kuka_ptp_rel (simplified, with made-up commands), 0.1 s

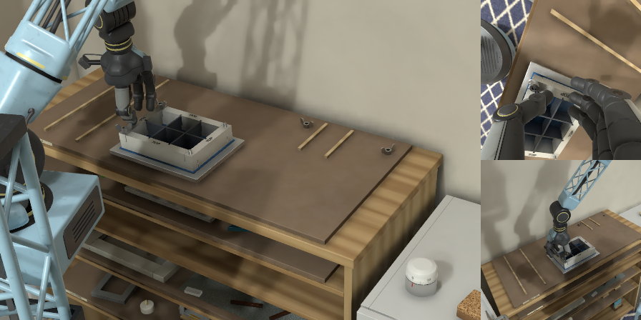R joints 35 44 47 119 -63 34 52, 669 29 103, 17 1 -99, 98 7 17, 28, tips 0 -26 175, 30 25 178, 0 25 178, -30 25 178. Torso joints 630. Camera -851 -687 1010, 80 25 -54, 25 -97 -6

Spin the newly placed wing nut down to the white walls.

PTP_REL {A1 0.24, A2 -0.70, A3 -0.20, A4 1.20, A5 -0.34, A6 -0.72, A7 0.59}
GRIP(27.9)
